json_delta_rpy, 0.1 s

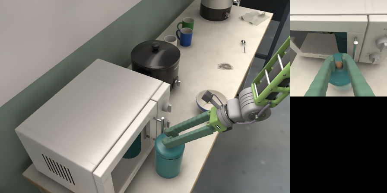R 515 353 195, 36 61 -71, 86 -51 0, 19. Camera -12 581 949, 70 -18 -69, -27 -96 -1

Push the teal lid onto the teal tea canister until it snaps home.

{"arm": {"position": {"x": 0.1, "y": 0.1, "z": -3.4}, "grip": 0.00}}
